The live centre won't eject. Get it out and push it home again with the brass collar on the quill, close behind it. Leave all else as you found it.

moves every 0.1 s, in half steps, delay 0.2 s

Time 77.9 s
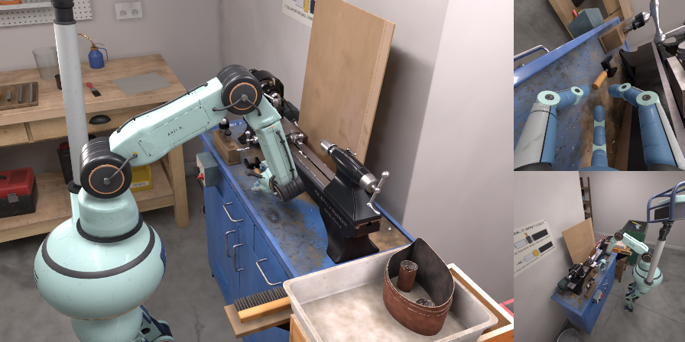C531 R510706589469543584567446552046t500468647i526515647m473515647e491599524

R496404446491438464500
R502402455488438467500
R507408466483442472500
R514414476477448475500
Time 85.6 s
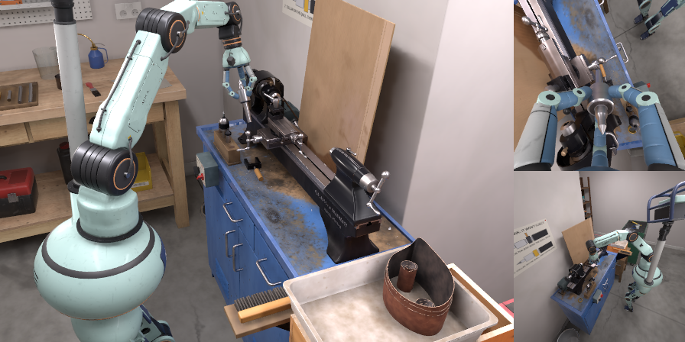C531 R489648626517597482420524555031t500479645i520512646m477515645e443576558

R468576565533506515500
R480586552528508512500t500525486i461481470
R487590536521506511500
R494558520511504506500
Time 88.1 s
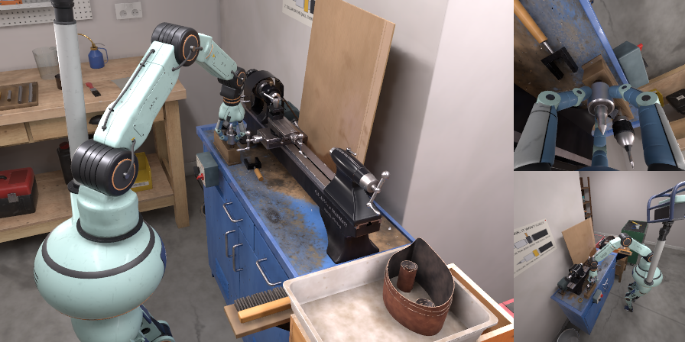C531 R481696642497599516422488562032t500478645i520512646m477515646e450588566

Rt500490500i509505500m493504500
Rt500487501i510506500m492504500
Rt500491501i507504500m496501500
Rt500496501i503501500
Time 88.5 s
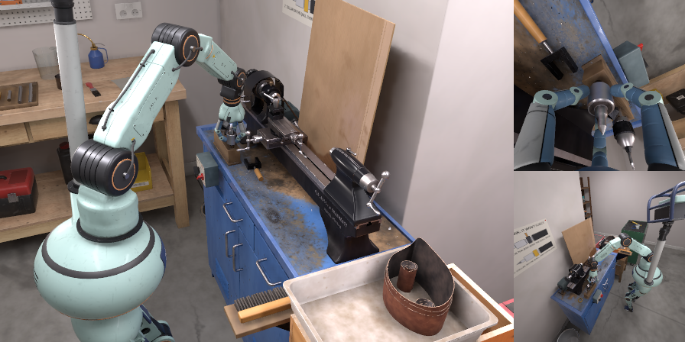C531 R481696643497599516422487562046t500471645i526516646m471518646e450588566

Rm501499501
hold
hold
hold
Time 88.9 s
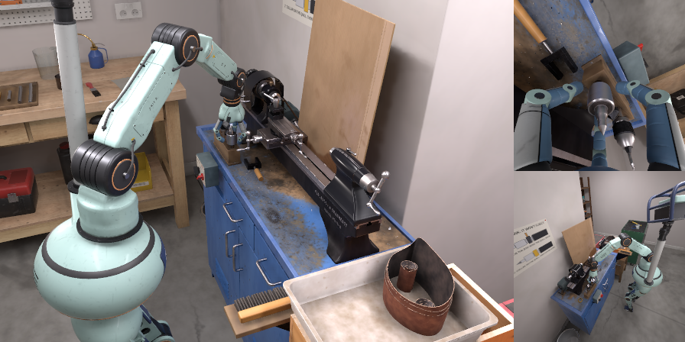C531 R481696642497599516422487562056t500464646i531518646m469518647e450588566

R500464500
R499430499
R490414495
R481418491
R460428483
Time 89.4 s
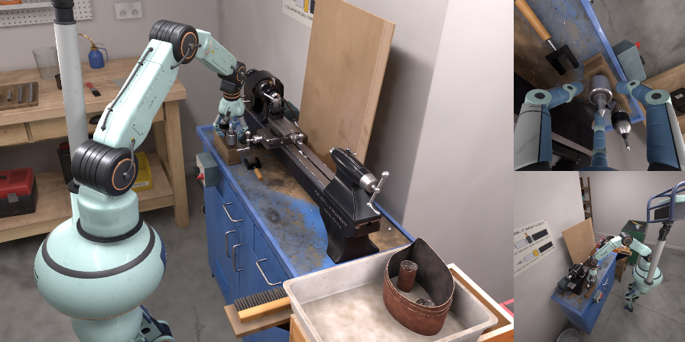C531 R480687642497599516422487562056t500464646i531518646m469518647e448582562

R437438476
R425446472
R425452469
R454470480
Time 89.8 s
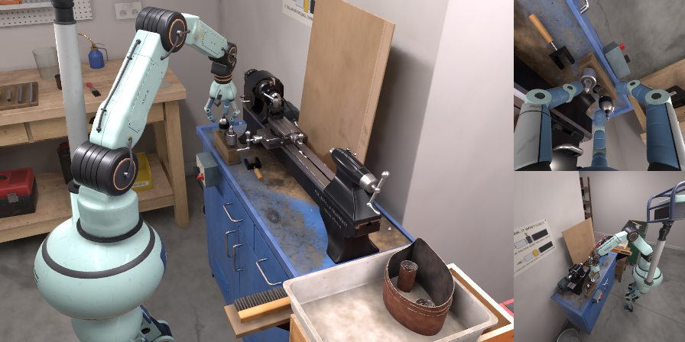C531 R470672638497599517422487562056t500464646i531518646m469518647e440571553

R483490494
hold
hold
hold
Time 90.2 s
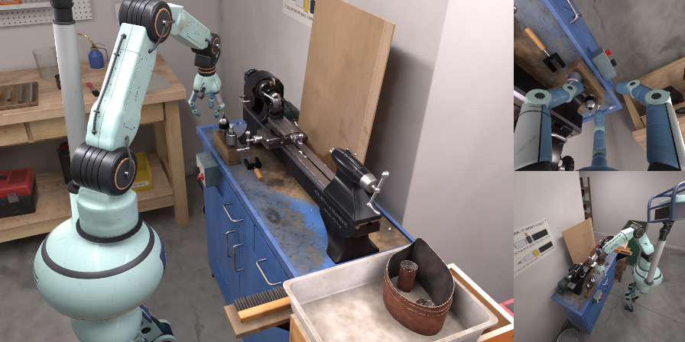C531 R462666635497599516422488562056t500464646i531518646m469518647e436568550

B500503500
B500509500
B501515500
B502521500
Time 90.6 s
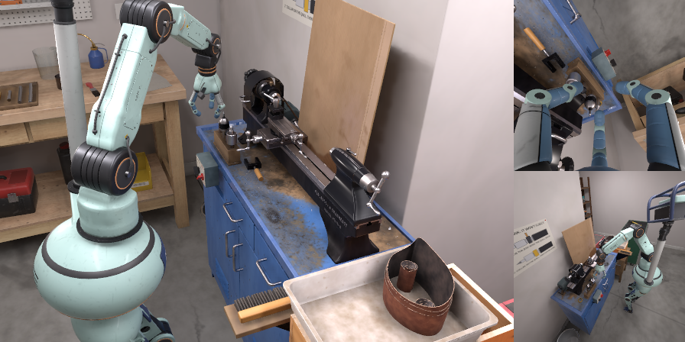C531 R461666635497599516422487562056t500464646i531518646m469518647e436568551

B502526500
B502530501
B502533501
B502534500
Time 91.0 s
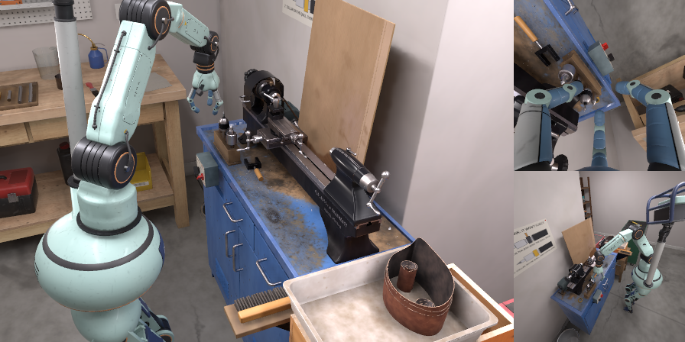C531 R459666645497599516422487562056t500464646i531518646m469518647e433568562

B502535500
B502534500
B502533501
B502530501
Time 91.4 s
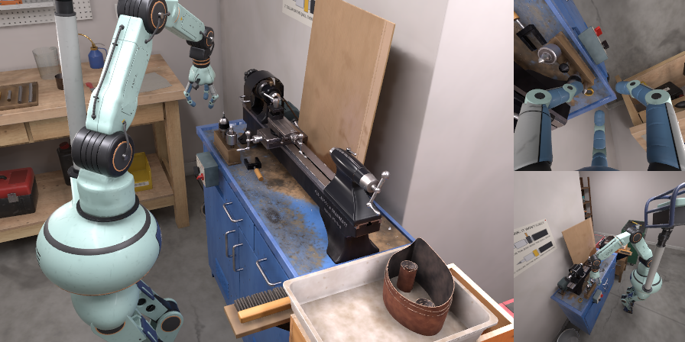C531 R453667659497599516422487561056t500464646i531518646m469518647e428568576

B502526500
B501521500
B501515500
B501508500
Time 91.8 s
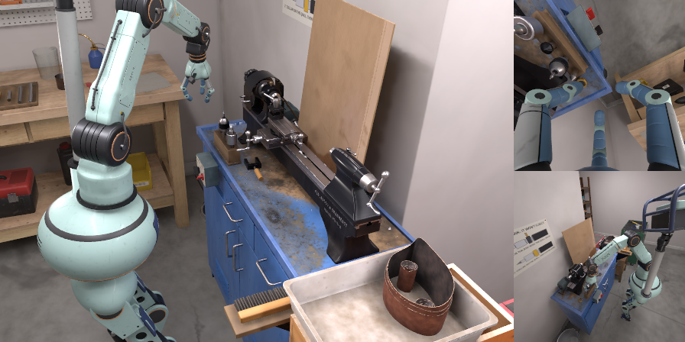C531 R449667671497599516422488561056t500464646i531518646m469518647e424568587

hold
hold
hold
hold
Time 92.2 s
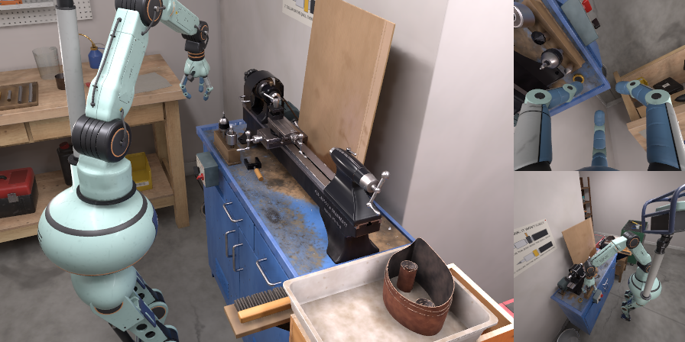C531 R448667674497599516422488561056t500464646i531518646m469518647e424568589

hold
R500500500
hold
hold
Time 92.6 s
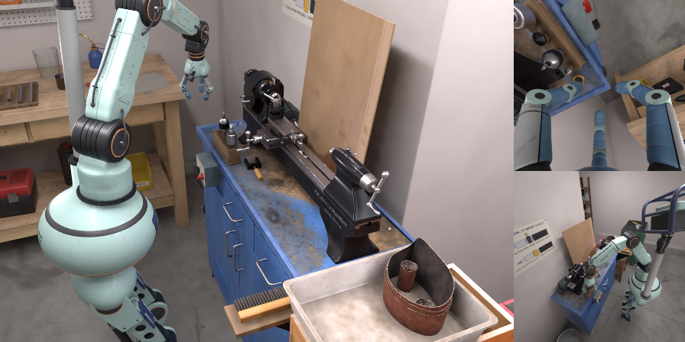C531 R448666674497599516422487561056t500464646i531518646m469518647e424568589

hold
R509526519487530495500t500493501i506504501m494503500
R517552539476560489500
R515560549474572481500t500494500i505503500
R511552544478572474500
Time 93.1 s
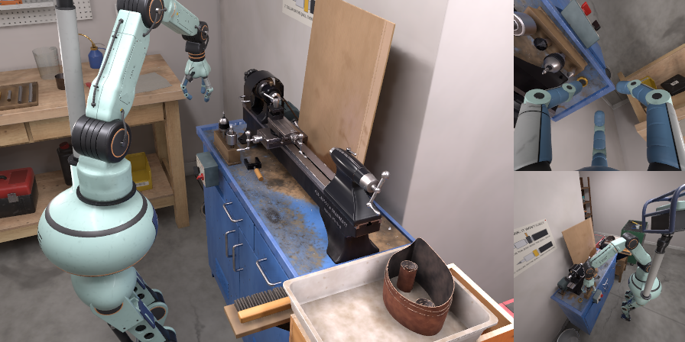C531 R450672677503600507437496578065t500459647i535520647m466520647e424574597

R508546539486574467500
R507542537493572463500
R506542538499570457500
R504544540505570452500
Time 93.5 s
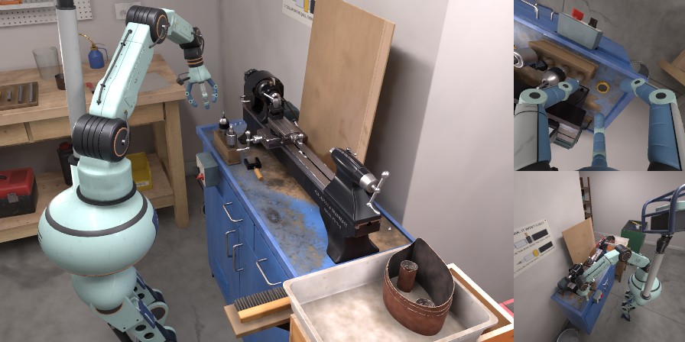C531 R453682686523597488488515598069t500457647i537522646m463521647e421590614

R504544537513568450500
R507546534520564448500
R513550532527560447500
R520560530532556446500
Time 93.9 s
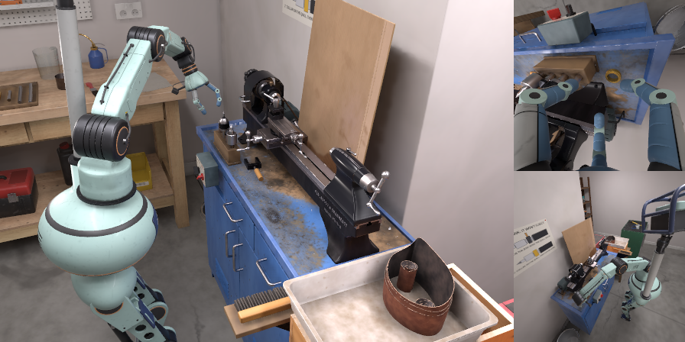C531 R455691693546585477541503591069t500457647i537522646m463521647e416609626

R539576518530542453500
R554584505525526466500
R540554499513512482500
R516520499
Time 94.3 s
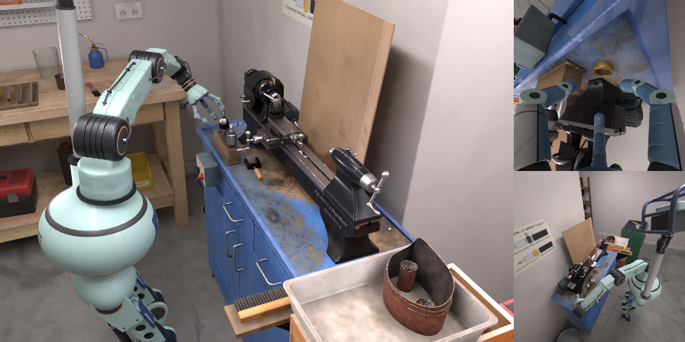C531 R463706697565572475563468571069t500457647i537522646m463521647e414629632

hold
hold
hold
R513516493
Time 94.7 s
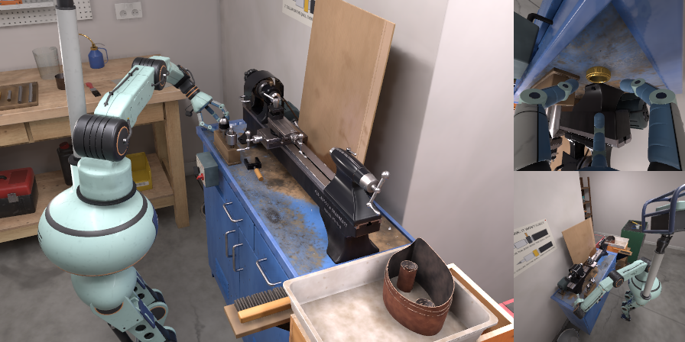C531 R465709697566571475563465569069t500457647i537522646m463521647e414632632

R523530487
R530536486
R529530487501500499500
R517520492
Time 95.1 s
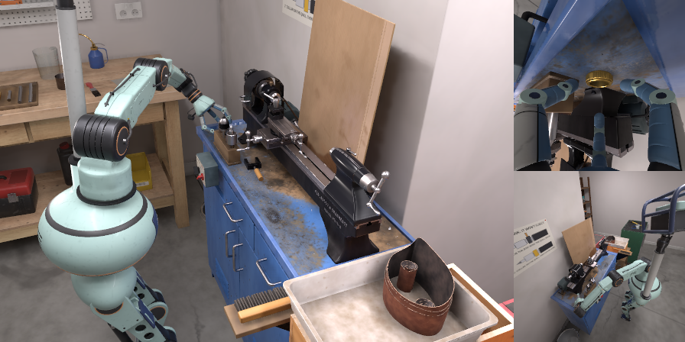C531 R469714695566571475563465569069t500457647i537522646m463521647e417633632

hold
hold
Rt500505500i495497500m506497499
Rt500511500i490494500m511494499
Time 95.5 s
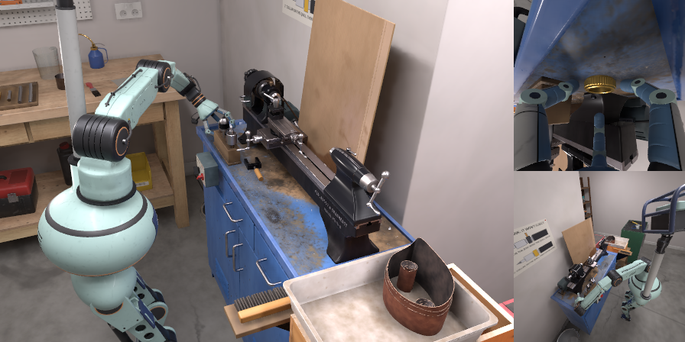C531 R471716694567570475563465569068t500458646i537522646m463521647e418634632

Rt500511500i490494500m511494500
Rt500501500i499499500m501499500
Rt500503499i495497498m504497498
Rt500508497i489493496m509495496
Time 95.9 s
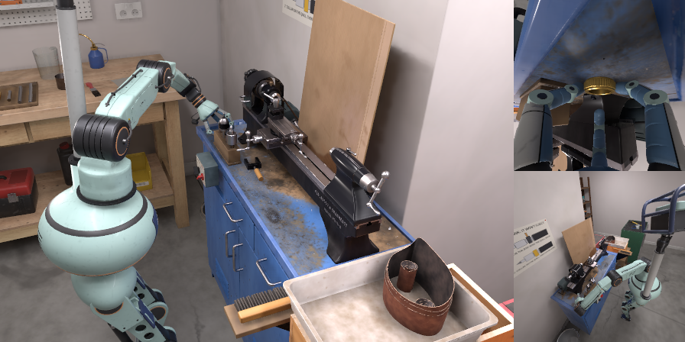C531 R471716694567570475563465569050t500467646i530518647m473516646e418634632

R500498500t500511497i486492495m512493496
R497486500i489492496
R491476503t500511497i489489496m506496498
R481472506t500511497i491487496m504498499
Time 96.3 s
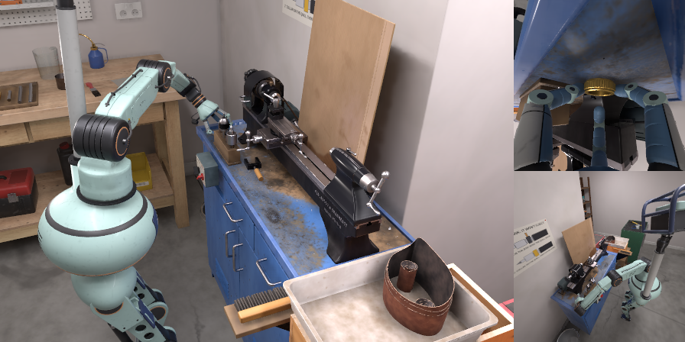C531 R471715694567570475563464569039t500469646i525519645m482510643e418633632

R476474509
R481484506
hold
hold
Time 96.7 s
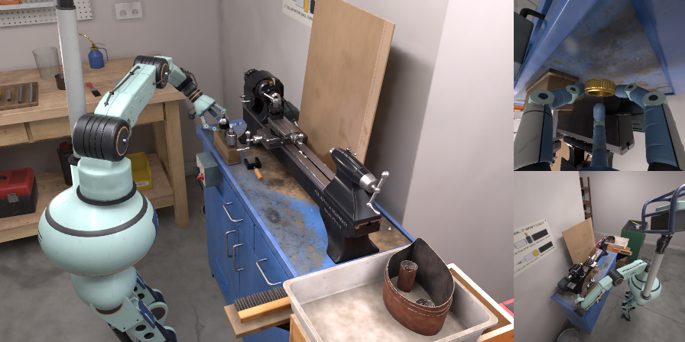C531 R467710695567570475563464569036t500469646i525519646m486508642e416630632

hold
R533460491486486508500i491486496
R559418487471472516500
R544388495474470516500
R511380509484474512500
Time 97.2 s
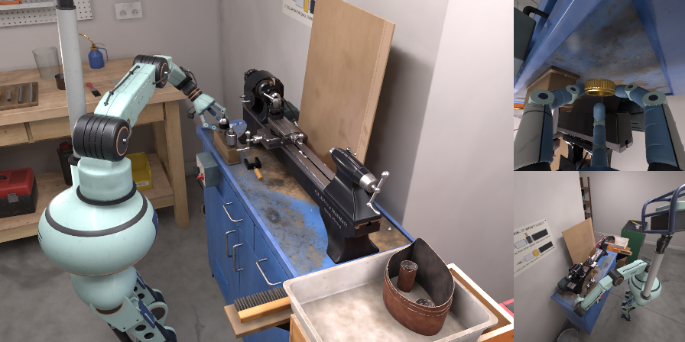C531 R472705694566571475559472576036t500469646i526518646m486508642e419624630

R487372515491478511500i491485495
R477374513495480510500
R476370506497482511500
R478376494497486514500
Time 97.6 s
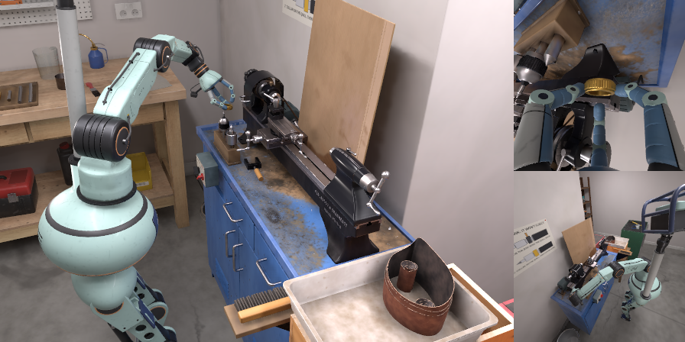C531 R473679696563575480545486588037t500469646i526518646m486508642e419608625

R487376477495486518500
R502382458491486522500
R525398436485486528500
R544414418482486533500
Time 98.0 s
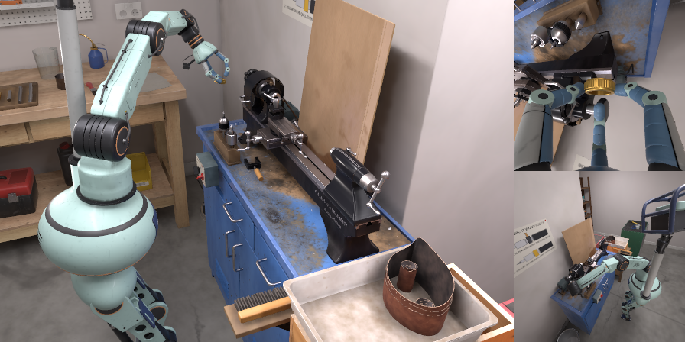C531 R469652694556581485535493593037t500468646i527517646m486508642e419593616

R557438406480488535500
R567452399482486536500
R573466397482484536500
R576474394483484535500
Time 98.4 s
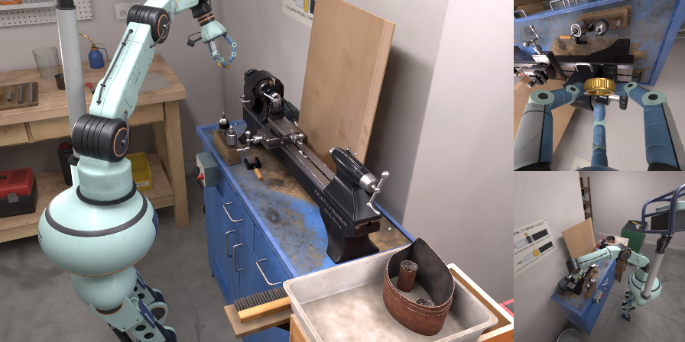C531 R479635676538590479524513596037t500468646i527517646m486508642e428583605

R576482397485482531500
R577486398489480526500
R579494400488478522500
R583498401488474517500
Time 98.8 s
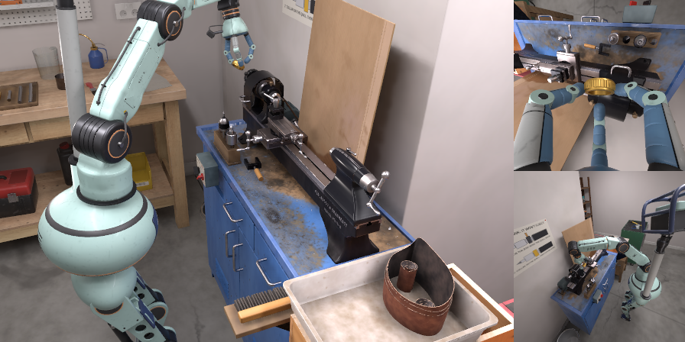C531 R495630653519594473505527596037t500468646i527517646m486508642e438579595

R584504405488472514500i491485495
R587506406485468511500
R588514407481466506500
R588518410479464503500
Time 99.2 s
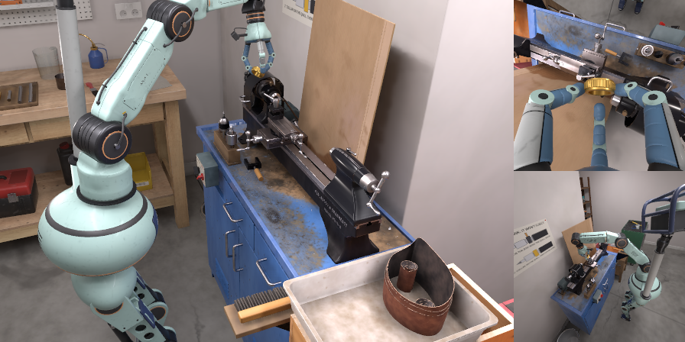C531 R512630631512594468482534592037t500468646i527517646m486508642e447578587

R585524410476460503500
R580528410473458506500
R574536404468454510500
R569542403466452513500
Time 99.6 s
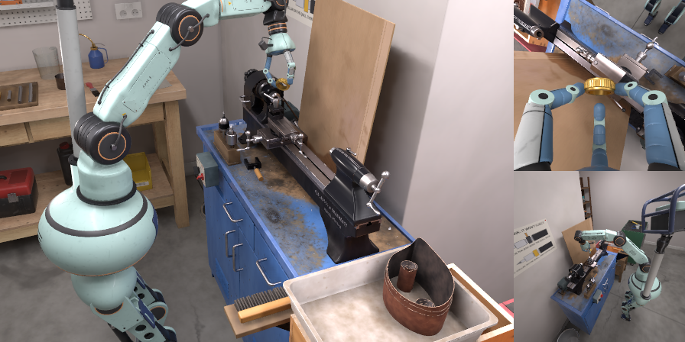C531 R531634611519589458456546577037t500468646i527517646m486508642e453579581

R560550400463448518500
R549558400462446524500
R539564398462446530500
R531566401465452533500
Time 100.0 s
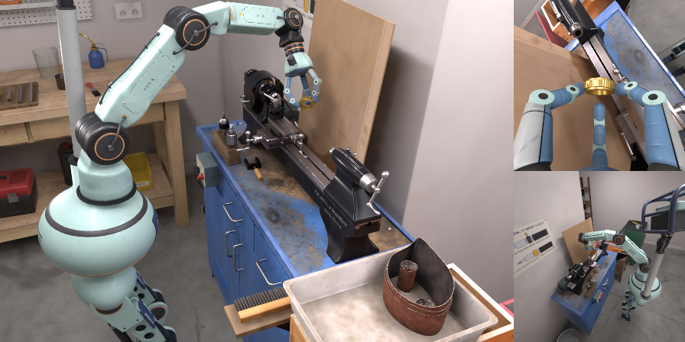C531 R546644589526579445427553542037t500468646i527517646m486508642e458580576

R526572396469456531500
R522566403476466525500
R512540440488480514500
R503514483i492485495
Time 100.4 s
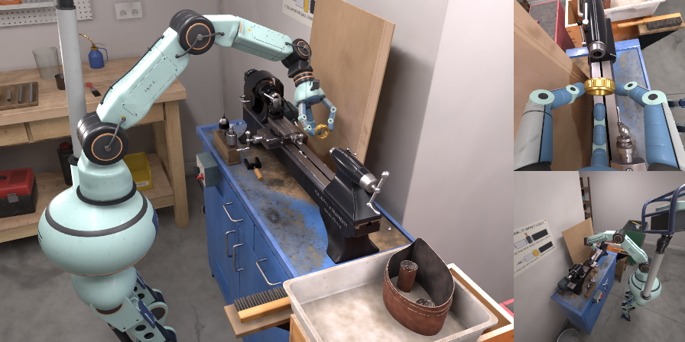C531 R553658566528572436408539503037t500468646i527517646m486508642e462581569

R499502501
R498500504499500499500
R501500501
R501500499
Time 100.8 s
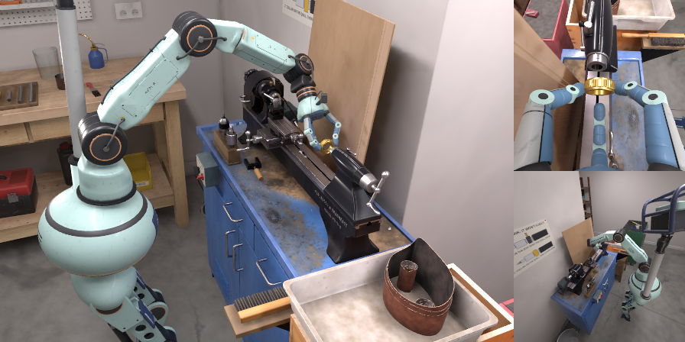C531 R553662561529571436407535496037t500468646i528516646m486508642e463581569

R507500493500502500500
R513498485501506501500
R516498482501506501500
R515498481501506499500
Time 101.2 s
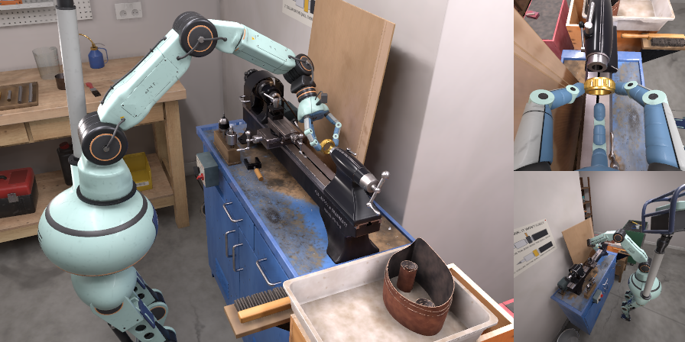C531 R555662560529571435407535497037t500468646i528516646m486508642e464583568

R509500483
R506500486
R506498489
R505498487
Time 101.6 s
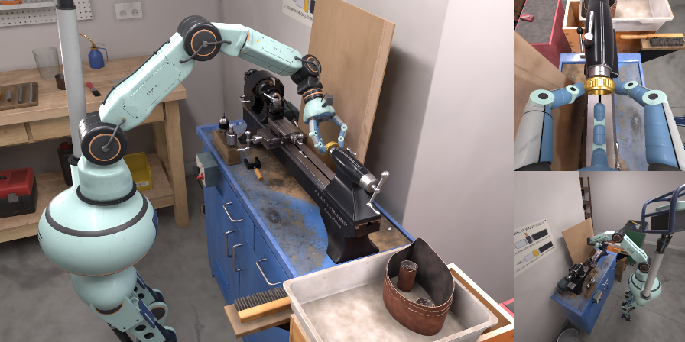C531 R557661556526571435407536501037t500468646i528516646m486508642e466584567

R505500487
R505500487
R503500492
hold
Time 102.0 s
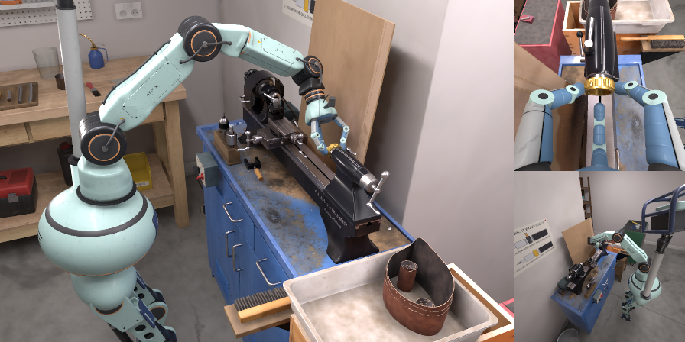C531 R558661554526571435407536501037t500468646i528516646m486508642e466584565

hold
Rt500508498i491491497
Rt500503499i497496499
Rt500499500i501500500m499501500
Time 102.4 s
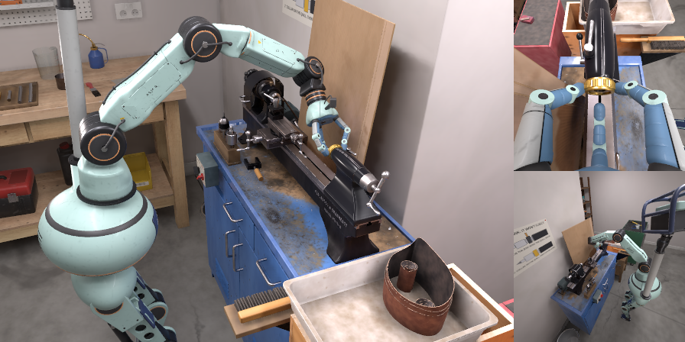C531 R559661553526571435407536501037t500468646i528516646m486508642e466584565

Rt500497500i503501500m497502500
Rt500495500i505502500m495503501
Rt500489500i510504500m483509504
Rt500492500i507503500m483510504
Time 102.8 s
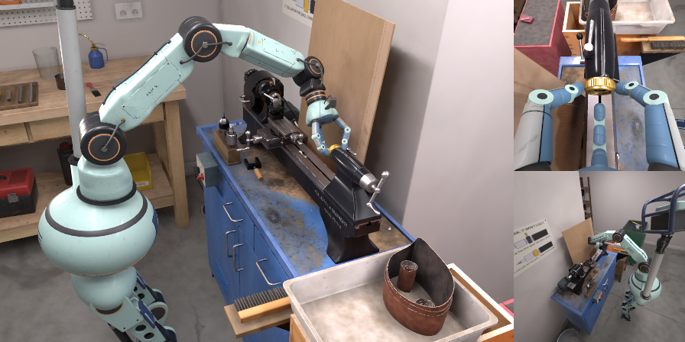C531 R559661553527571435407536501042t500466646i530518647m485509642e466584565

Rt500496500i503502500m485508503
Rm491505501
Rm495503501
hold
